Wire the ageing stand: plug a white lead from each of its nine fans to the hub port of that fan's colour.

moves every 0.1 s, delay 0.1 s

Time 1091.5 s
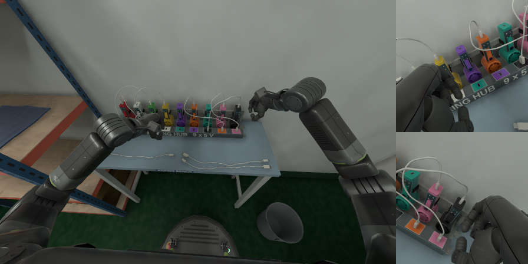C549 R553591354482598510497490599001t518535605i519558606m506544572r490540565l479539558e611586277 L458603342526595516492518402007t518469605i518438607m506457574r490460565l479461559e386597269

R455518483508493497500 L442514502498500506500
R449522488508493497500 L443514502498500506500
R447523491507494497500 L444514501498500506500
R446523492505496497500 L445513501498500506500
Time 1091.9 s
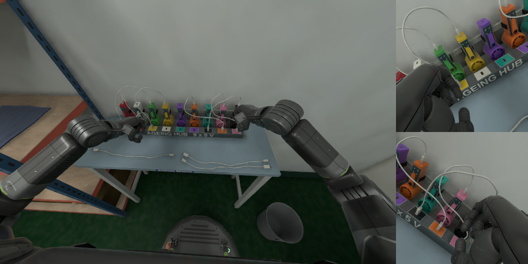C549 R536598347486597519487479597004t518533606i518561608m506543574r490540566l478539559e606593277 L435609343518598512491514401008t518469606i518437608m506457574r490460566l479461559e373585256

R447524491503498496500 L446513502498500506500
R446524491501501496500 L444513502497499507500
R447524492498504496500 L444514502497499507500
R447524492495507495500e443511518 L443514501498500506500
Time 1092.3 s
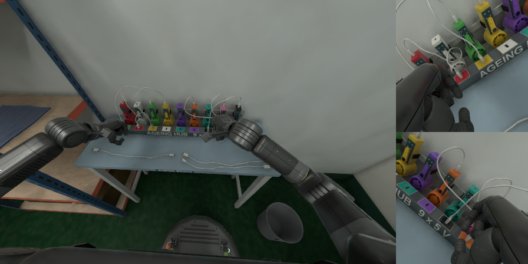C549 R515607344490597524483475595005t518533606i518561608m506544574r490540566l478539559e590602282 L412615344510599509490510401008t518469606i518437608m506457574r490460566l479461559e366571247

R447524492492509495500e438506517 L444514501498500506500
R447523492491510495500e435503514 L445513502498500506500
R448524492491511495500 L447514502498500506500
R450524492491511494500e439494509 L449515502498500506500
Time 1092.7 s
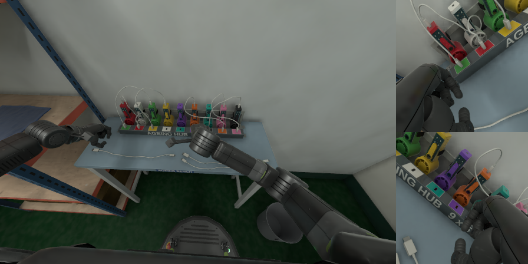C549 R493618341499599515493485599005t518533606i518561608m506544574r490540566l478539559e566606288 L389621344502600506489506401008t518469606i518437608m506457574r490460566l479461559e363558244

R452525492492510495500e447483513 L452517501498500507500
R459526493493508495500e457478514 L459521501498500507500
R468526495494507496500e465481510 L468523501498500506500
R482517497e478488505 L482516500498500504500
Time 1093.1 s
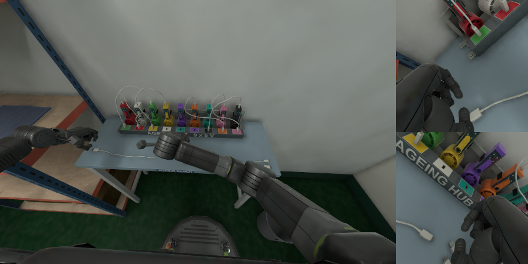C549 R475629337508600503506496600005t518533606i518561608m506544574r490540566l478539559e545601293 L369629345494600503489502401008t518469606i518437608m506457574r490460566l479461559e364562244

hold
hold
hold
R501499499500500500500
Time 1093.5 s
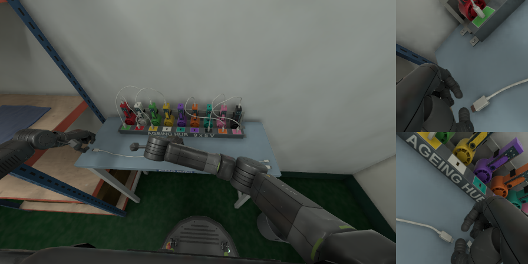C549 R470633336510599500510499600005t518533606i518561608m506544574r490540566l478539559e540598294 L364633345490600501489500401008t518469606i518437608m506457574r490460566l479461559e365567245

hold
hold
L502499500
hold
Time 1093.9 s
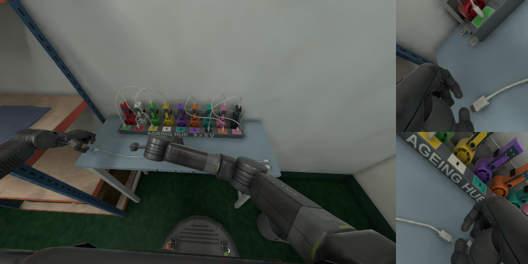C549 R470633336510599500510499600005t518533606i518561608m506544574r490540566l478539559e539598294 L364633345490600501489500401008t518469606i518437608m506457574r490460566l479461559e365567245

hold
hold
R495511500e496495503 L508510498500499500500
R491521500499499500500e494491506 L513521496
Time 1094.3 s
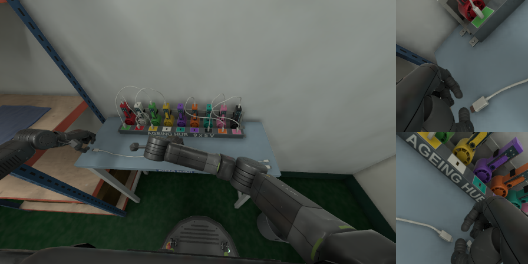C549 R470633336510599500510499600005t518533606i518561608m506544574r490540566l478539559e539598294 L364633345490600501489500401008t518469606i518437608m506457574r490460566l479461559e365567245

R492524500e495490507 L512525496
R497517500e497491506 L505517499
R500509500e499492505 L502509500500500501500
R501503500e499493504
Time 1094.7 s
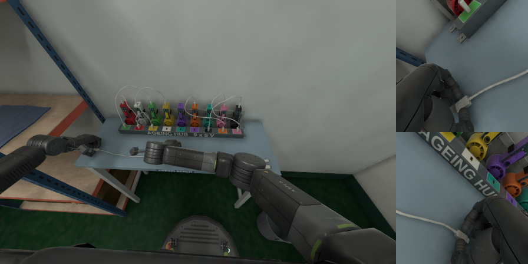C549 R467641336511599499509500600005t518533606i518561608m506544574r490540566l478539559e538594296 L368641344490600501490500401008t518469606i518437608m506457574r490460566l479461559e366572245

Re499497502
L501501499500500500500i500498501
Li499498501
Rt500505500i500496501 Lt500495500i500504501
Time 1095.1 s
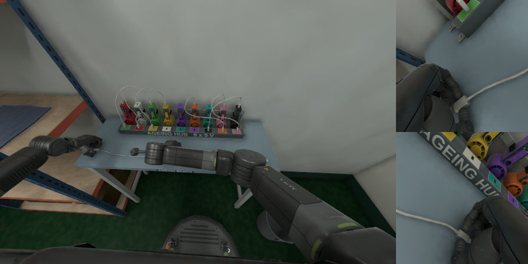C549 R466642337510599499509500600005t518532606i518561607m506544574r490540566l478539559e538592298 L367642344490599502490501401008t518469606i518438607m506457574r490460566l479461559e366573245

hold
hold
R501502499t500501498i500498499 Lt500499499i500502499
Rt501508495i502492496m500500497r500500498l501500498 Lt501492495i502508496m500500498r500500498l500499498
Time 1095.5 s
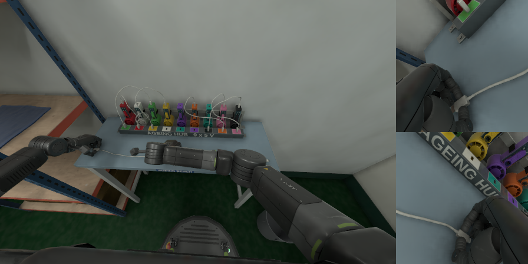C549 R466642337510599499509500600001t517535607i518559608m506543574r490540566l478539559e538592298 L367642345490599502490501401004t518467607i518440608m506457574r490460566l479461559e366573245

Rt502514490i503486491r500500497 Lt502485491i503514492m500500497r500500497l501500497
R502499499t502516491i503485491m500500497l501501497 L501499498t502483490i503516491m500500497l501499497
R502494499t502517490i503484490m500500497r500500497e501494504 L501495498t502482490i503517490m500500497r500500497l501499498
R504487497500497500500m500500497r500500497l501500498e506487509 L503489498m500500497r500500497l501500498
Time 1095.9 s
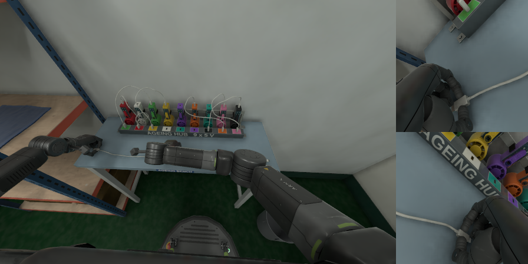C549 R467642337510599499509500600000t518536606i519558607m506544572r490540563l479539557e538592298 L367642344490599502490501401003t518466606i520440607m506457571r490460564l479461557e366572245

R506480495500492499500m500500497l500500498e512484512 L506482496500502501500m500500497l500500498
R511479490500488499500m500500497r500500497l500500498e519488511 L511480492500504502500m500500497r500500497l500500498
R515482487500485499500e525492508 L515481487500506502500
R518487483500483499500m500500497r500501497l500501498e529495506 L521485484501507502500m500500497r500500497l500499498e493439506
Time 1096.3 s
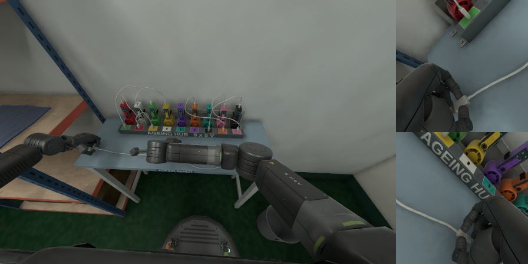C549 R469636335511599500500500600000t518536606i518558607m506544568r490540560l479540555e544588301 L370636343489599502487500401003t518466606i518440608m506457568r491460561l479460554e365566243

R521493480500482498500 L527489480501508502500e498423518
R523497478500481498500m500500497r500501498l500501498 L532495475500508501500m500500497r500499498l500499498
R524498478501480498500e535502497 L536498471500509501500
R520499481501483498500m500501498r499501498l500501498 L531498475500508501500
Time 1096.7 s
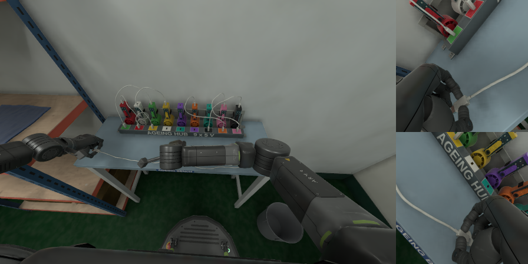C549 R477632327513599504475500597000t518536606i518558607m507544565r490541558l479541552e557586303 L379632335486599504477500403003t518466606i518440608m506457565r491460558l479459552e363540248

R512500488500491499500 L519498485m500499499r499499499l500499499
L506500494
L500500499
Lm500499499r500499499
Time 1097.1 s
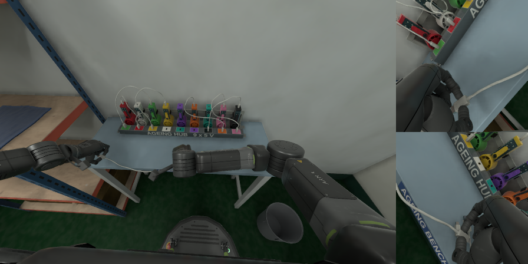C549 R482632323514599507460499592001t518536606i518558607m507545563r490542556l478542551e565587303 L387632329485599505470500405003t518466606i518440608m506456563r490459557l478458551e363537247

hold
hold
R502499500 L502498499
hold
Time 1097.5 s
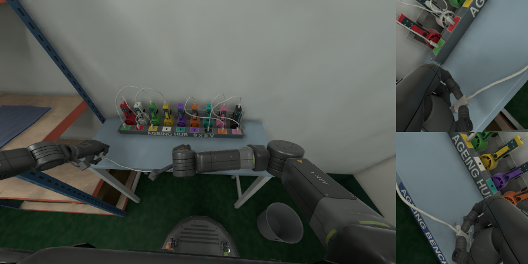C549 R482633323514599506461500592001t518536606i518558607m507545563r490542556l478542551e565587302 L387632329485599505470500405004t518466606i518440608m506455562r490458556l478458551e363537246

R502499501
L501499500
hold
hold
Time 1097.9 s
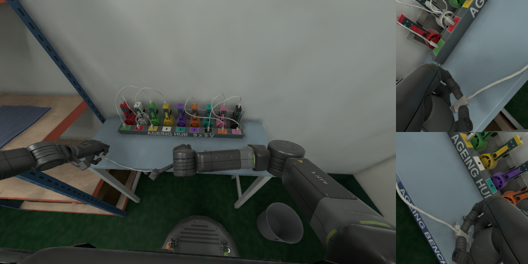C549 R482632323514599506461500592001t518536606i518558607m507545563r490542556l478542551e565587302 L387632329485599505470500405004t518466606i518440608m506455562r490458556l478458551e363536246

R496500516 L496500512
R491502532 L491501525
R489503541500499500500 L487503530501500501500
R489504539501498499500 L487505527501501502500
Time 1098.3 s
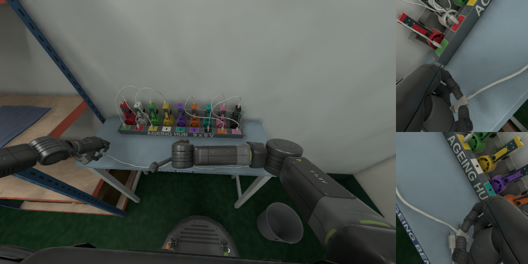C549 R479633331514599506461500592001t518536606i518558607m507545563r490542556l478542551e563586303 L384633335485599505470500405004t518466606i518440608m506455562r490458556l478458551e363542247

R491505534502496498500 L490508522501503503500
R492508529503494496500e486492505 L495509520502505505500
R495512523503492495500 L497512515503505507500
R497514517503491494500 L498514511503505508500
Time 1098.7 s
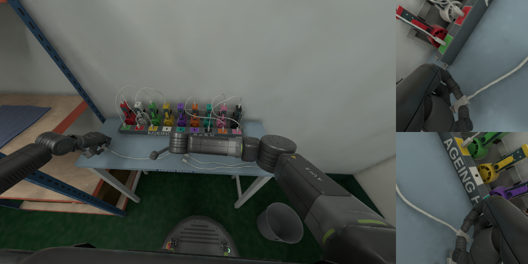C549 R476636345518598509455500589001t518536606i518558607m507545563r490542556l478542551e558583305 L380636344481598507466500406004t518466606i518440608m506455562r490458556l478458551e365569244

R498514510503491495500 L499512505503504506500
R499511504504493495500t502513493i503487493r500501500 L500509501502503505500t502486493i503513493r500499500
R500507500506496491500t501505498i501495498 L501505498504501509500t500495498i501505498
R500502499509499487500t500499500i500501500r500499500e480502498 L502501498506500515500t500501500i500499500r500501500
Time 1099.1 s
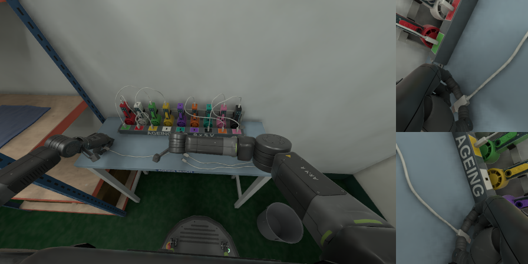C549 R475641349524596516445500584001t518536606i518558607m507545563r490542556l478542551e555583305 L379641346473596512461500408004t518466606i519440608m506455562r490458556l478458551e367575245

R500501499511500484500t500499500r500499500e476507495 L503502498507500518500r500501500
R500502499511500483500t500498500i500502500e475511492 L502501499507500518500t500503500i499498500
R500502499511500483500e475512490 L502501499508500518500t500502501
R501502499511500483500e476513489 L502501499508500519500
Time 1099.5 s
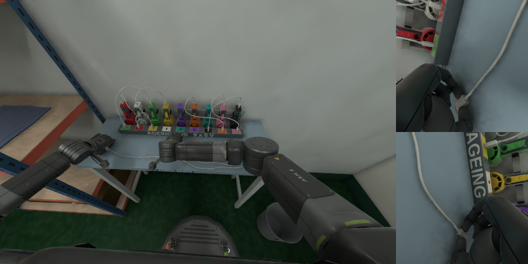C549 R475641350546583531445500583002t518535605i518559607m507545563r490541556l478542551e544586303 L379641347449583522461500408007t518468606i518438607m506455562r490458556l478458551e370583242

R501502499511501483500t500499501e476513488 L502501499508500519500t500501501
R502502499510501484500t500498501i499502501e478512488 L502501499507500518500i500499501
R502502499506500489500 L501501499505500512500t501502501
hold
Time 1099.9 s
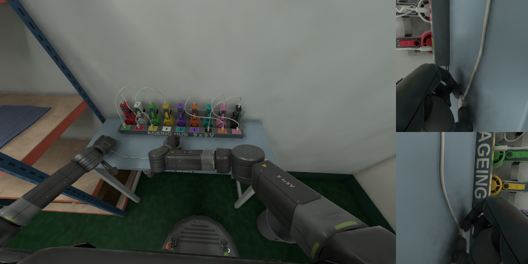C549 R476640350561569540445500583003t517534605i518560607m507545563r490541556l478542551e538589300 L379640347433568529461500408007t517468606i518438607m506455562r490458556l478458551e374590240

Rt501499502
R502501500500501500500t500501502i500499502m500499511r500499510l501497509 Lt501498501i500502501m500502512r500501510l501503509
Rt500504501i500497501 Lt500496500i500505500
Ri500496501
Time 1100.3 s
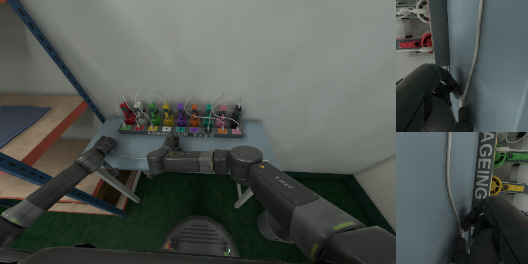C549 R476640350562567541445500583003t517534606i518560608m507543568r490540560l479540555e536590299 L379640347432567530461500408006t517468606i518438608m507457568r490460561l479460555e375592239

Rt500501500i500497500 L501501500t501500500i500501500
Rt501504497i501494497m499500500r500500499l500500499 Lt501494497i501507496m500499499r500500499l500500499
Rt502511493i502488493m500500497r500500497l500500498 Lt502487493i503513492m500500497r500500497l500500497
Rt503517489i504484489l501500497 Lt503482490i504517489
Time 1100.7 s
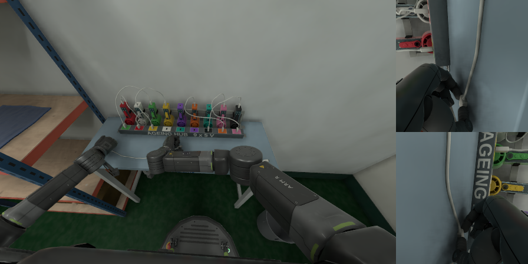C549 R476640350562567541445500584000t517536606i518558607m506543573r490540565l479539559e536590299 L379640347431567529461500408004t517467606i518440608m506457573r490460565l479461559e375592239

R502502499i503485491m500500497r500500497 Lm500500497r500500497l501500497
R502501499499500501500t503517490i504484491m500500497r500500497l501501497 L501500499499500499500t502482490i503517490m500500497r500500497
R502494499497500505500m500500497e507504499 L500493500498500495500m500500497l501499498
R502485500495501509500m500500497r500500497l500500498e513503502 L500485501496499489500m500500497r500500497l500500498
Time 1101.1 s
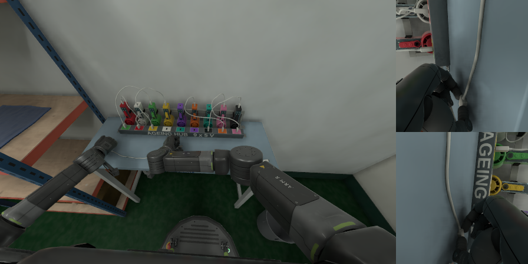C549 R476640350561568541445500583000t517536606i518558607m506544569r490540561l479539555e536590299 L379640347432568529461500408003t517466606i518440608m507457569r490460562l479461556e375592239

R502472503495503514500t502516490i503485491m500500497r500501497l500500498e516498505 L504474501497498485500t502484491i503516491m500500497l500500498
R502464505496505516500t501512493i502490494m500500497l500500498e515492508 L508469500497498482500t502488493i503512493m500500497r500500497l500500498
R502458507497507518500t501508495i501493496m500500497r500501497l500501498e515482513 L511465500498497481500t501492496i501508496m500500497l500499498
R502457507497508519500m500500497l500501498e514474516 L513465501499497480500t501491495i500509495m500500497r500499497l500499498
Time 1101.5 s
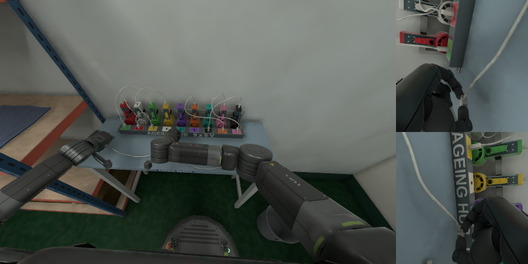C549 R476630351549581533449495586000t517536606i518558608m506544566r490541558l479540553e543589300 L381631347448582524463504407003t517466606i521440608m507457566r491460559l479460553e370582241

R502456507497508519500m500501498r500501498e515468517 L517467501499497480500t501492496i499508495m500499498
R502455507497508519500l500501499e514466516 L520468501499497480500r499499499l500499499
R501456508497508519500e514467514 L526472501498496480500m500498499r499499499
R501458510498508519500r499502499e513469511 L532474501498496480500
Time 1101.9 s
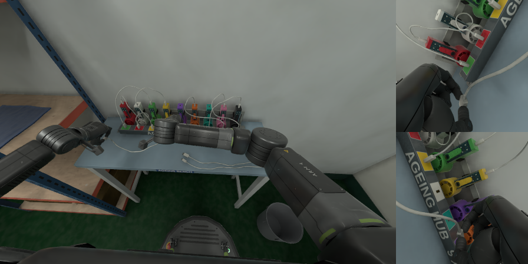C549 R475613353529592525462487591001t517535606i518558607m506544563r490542556l478541551e549578307 L389619347471593521470512405004t517467606i518440608m507456563r490459557l479459551e366572242

R502463515498508519500e512478507 L538477502499496479500
R502468520497508519500 L543480502499497479500
R503476528497508519500 L546484502499497480500
R502481534497508519500 L547484502499497481500
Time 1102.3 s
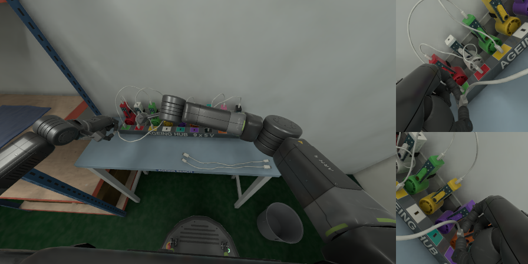C549 R474599360506598520476482596001t517535606i518558607m506544563r490543556l478541551e555569310 L405611348498598519479518404004t518467606i518440608m507455562r490458556l478459551e367574245

R503489540498508519500t501509495 L548484502499496480500
R503495542498508518500 L548484502499496480500
R504500541498507517500t502511494i502491495e496503499 L549484502499497480500
R503502539499506516500t501513493i502489494e495502499 L546484502499497481500
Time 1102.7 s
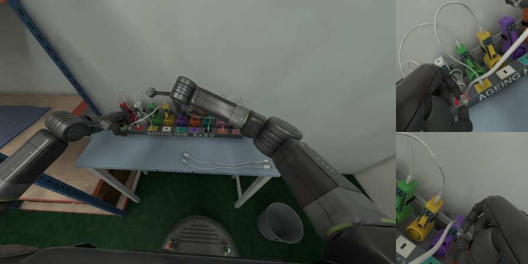C549 R474595376483597516492482598001t517535606i518558607m506544563r489543556l478541551e555570310 L425604349524595518490521403004t518467606i518440608m507455562r490458556l478459551e372584251

R503505533500505515500t502515491i503487493 L531489501499498487500
R503508526500504515500t502517490i503485491
R502509516501502516500t503519488i504483489
R502509507501501518500
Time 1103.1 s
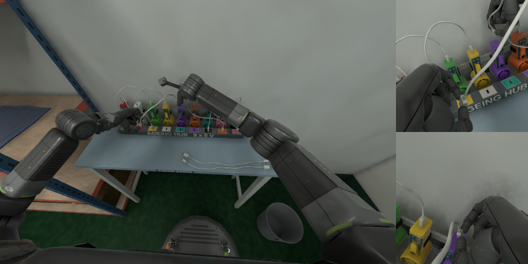C549 R474597389463592516502483599001t517535607i518558608m506544563r489543556l478541551e553572309 L436601349538591517495520402004t518467606i518440608m507455562r490458556l478459551e376590255

R502505501501500513500
Rt502515491i503487492m500501499l500501500
Rt501512493i502489494 L501499499
Rt501511494i502490495
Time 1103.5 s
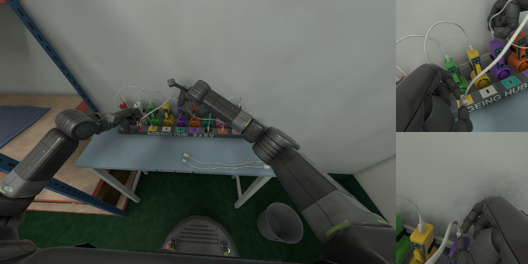C549 R474599390451585517505483598001t517535607i518558608m506545563r489543556l478542551e556578307 L436601349537591517495521402004t518467606i518440608m507455562r490458556l478459551e376590255

Rt501509495i502492496
hold
hold
hold
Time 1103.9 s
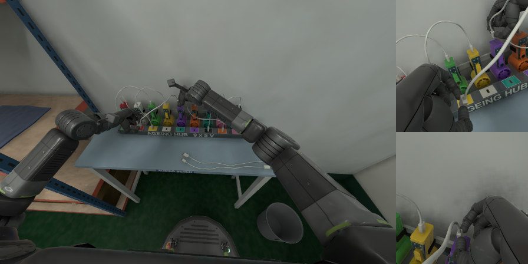C549 R474599390451585517505483598001t517535606i519558608m506545562r489544556l478542551e556578307 L436601349537591517495521402004t518467606i518440608m507455562r490458556l478459551e376590255

R501499498
hold
hold
hold
R502504500500504499500
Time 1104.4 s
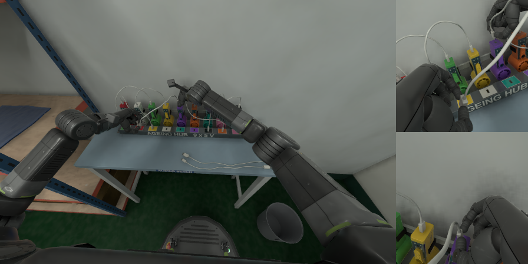C549 R474599390451585517504483598001t517536606i519558608m506545562r489544556l478542551e556578307 L436601349537591517495521402004t518467606i518440608m507455562r490458556l478459551e376590255

R502508501500508498500
R501508501t502510495i501491495
R501505500t502512494i501489494
R501503498t502514493i502488493
